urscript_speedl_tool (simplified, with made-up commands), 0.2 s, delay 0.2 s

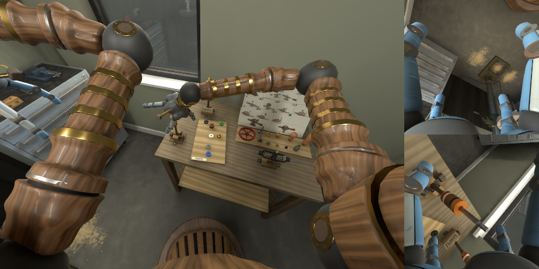R -170 545 576, -45 77 45, 12 -45 88, 180, tips 0 -102 182, 135 0 167, 0 98 183, -134 0 167. L -576 334 318, -2 100 5, 88 4 -47, 195, tips 0 110 179, 110 0 179, 0 -110 179, -110 0 179. Camera 761, 0 79 62, 100 0 0

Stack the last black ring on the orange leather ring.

right: speedl(in_tool([0.000, 0.000, 0.000, 0.00, 0.00, 0.00]), a=5)
right: rq_move(0)
right: set_thumb([0.000, 0.000, 0.000])
right: set_index([-0.004, 0.000, 0.008])
right: set_middle([0.000, 0.000, 0.000])
right: set_ring([0.000, 0.000, 0.000])
left: speedl(in_tool([0.000, 0.000, 0.000, 0.00, 0.00, 0.00]), a=5)
left: rq_move(0)
left: set_thumb([0.000, 0.000, 0.000])
left: set_index([0.000, 0.000, 0.000])
left: set_middle([0.000, 0.000, 0.000])
left: set_ring([0.000, 0.000, 0.000])
